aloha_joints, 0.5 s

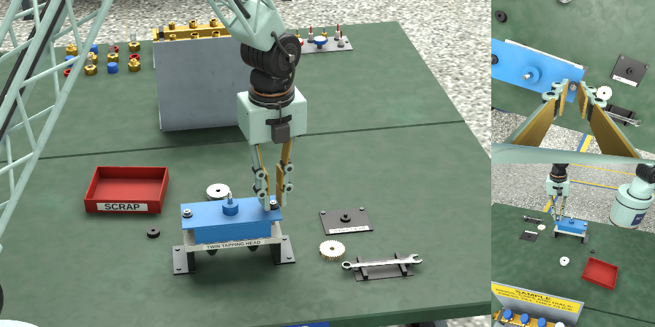R joints 89 35 113 0 32 -63, 43 -698 154, 0 0 -100, -44 -90 0, 23. Torso joints 156. Base. Camera -879 233 1137, 60 -56 -57, -69 -72 -3
[1.552, 0.615, 1.973, -0.002, 0.550, -1.096, 0.13, 0.156, 0.000, 0.000, 0.000]

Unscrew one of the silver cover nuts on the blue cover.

[1.550, 0.616, 1.971, -0.007, 0.553, -0.282, 0.13, 0.156, 0.000, 0.000, 0.000]
